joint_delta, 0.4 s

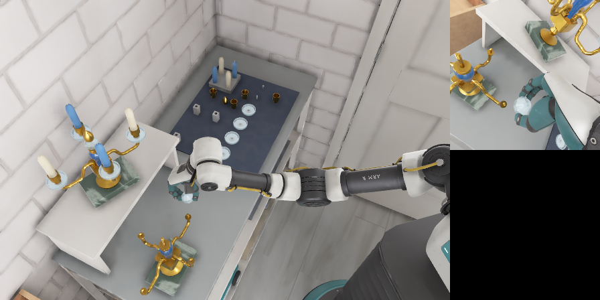R joints 47 23 69 11 -91 25, 592 -437 227, -11 19 -98, 82 -54 -20, 31, tips 15 23 124, 24 69 125, 6 68 125, -10 43 56, -22 41 51. Torso joints 458. Base. Camera 626 144 1272, -15 -56 -82, -96 27 -1

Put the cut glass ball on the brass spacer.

R586416461461531357485t502511498i500494498m500494498r500500500l501499501 B500500500
